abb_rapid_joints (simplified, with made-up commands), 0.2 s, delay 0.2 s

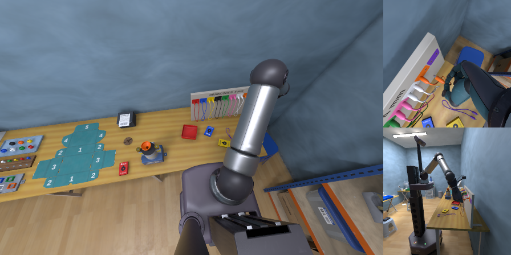R joints 25 56 -27 76 53 46 14, 570 -329 224, 26 61 -75, 24 -79 -56, 0, tips 18 38 107, 20 50 108, 7 45 63, -10 43 55, -22 42 51. Torso joints 791. Base. Camera 10 145 901, 51 -5 -86, -10 -99 0
MoveAbsJ [25.5,55.9,-26.7,76.2,52.6,46.2,13.7], v10, fine, tool0;
g_MoveTo 0.0;
Set_thumb [17.9,38.0,106.7];
Set_index [19.5,50.0,108.2];
Set_middle [6.8,45.4,62.5];
Set_ring [-10.3,43.3,55.4];
Set_little [-22.0,42.1,50.7];
Set_torso [791.4];
Set_base [0.0,0.0,0.0];

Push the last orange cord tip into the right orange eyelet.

Set_thumb [19.8,54.3,97.5];
Set_index [22.5,35.0,96.9];
Set_middle [6.8,45.4,61.8];
Set_ring [-10.5,43.7,54.5];
Set_little [-21.5,42.0,51.0];
Set_base [0.2,0.0,0.0];
